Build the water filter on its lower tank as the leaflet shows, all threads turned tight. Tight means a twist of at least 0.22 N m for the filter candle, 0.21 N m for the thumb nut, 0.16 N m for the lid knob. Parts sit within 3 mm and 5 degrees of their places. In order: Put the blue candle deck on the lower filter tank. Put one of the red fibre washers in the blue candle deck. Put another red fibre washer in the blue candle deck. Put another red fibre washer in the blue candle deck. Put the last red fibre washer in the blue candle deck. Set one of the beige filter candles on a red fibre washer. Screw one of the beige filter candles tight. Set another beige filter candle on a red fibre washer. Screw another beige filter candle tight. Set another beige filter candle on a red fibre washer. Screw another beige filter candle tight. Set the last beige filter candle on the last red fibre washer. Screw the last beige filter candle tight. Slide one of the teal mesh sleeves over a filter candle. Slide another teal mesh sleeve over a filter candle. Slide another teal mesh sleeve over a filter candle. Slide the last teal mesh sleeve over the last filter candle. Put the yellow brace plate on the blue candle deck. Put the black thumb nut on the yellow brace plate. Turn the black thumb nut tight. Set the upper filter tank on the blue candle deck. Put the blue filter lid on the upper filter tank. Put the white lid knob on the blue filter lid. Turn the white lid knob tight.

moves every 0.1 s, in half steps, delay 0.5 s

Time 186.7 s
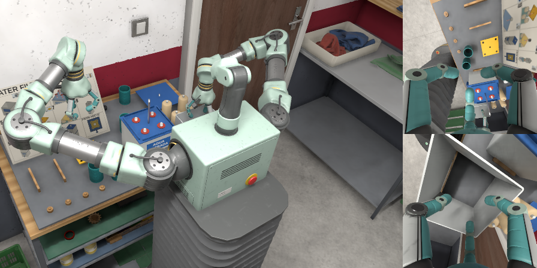C542 R530767571500600500443500582067t500455647i534520647m466520647e594683584 L421723510500600500424500565043t500530632i526485632m474485632e404685445

R409516562500592500500t500498501
R426536552500590500500t500494502i510506503m490506503
R456554532501574502500
R480556517501554502500
R498538504501530502500
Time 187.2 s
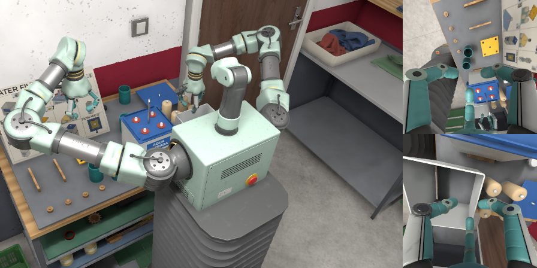C542 R517762580500600500480500598038t500469645i522512643m478512643e586680584 L421723510500600500424500565043t500530632i526485632m474485632e404685445

hold
R502502499
hold
hold
R503520498
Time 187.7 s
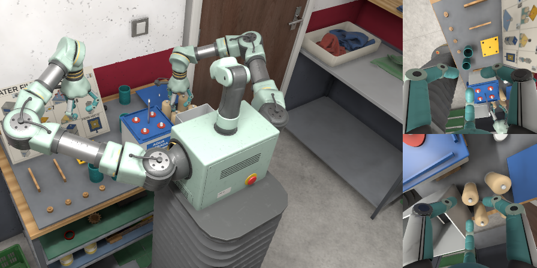C542 R504771589501600499537501593056t500464647i531518647m469518647e571689585 L421723510500600500424500565043t500530632i526485632m474485632e404685444

R503538498t500501500i499500500m501500500
R505546497
R502538499
R502532499
R502528499t500505500i496498500m504498500
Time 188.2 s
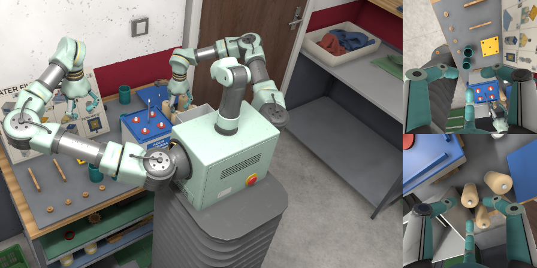C542 R504773589500600500540500592056t500464647i531518647m469518647e571690586 L421723510500600500424500565043t500530632i526485632m474485632e404685444

R503518498t500512500i490494500m510494500
Rt500509500i492495500m508495500
Rt500504498i494496498m506496498
Rt500507496i490494495m510493495
Rt500512494i484491492m516490492
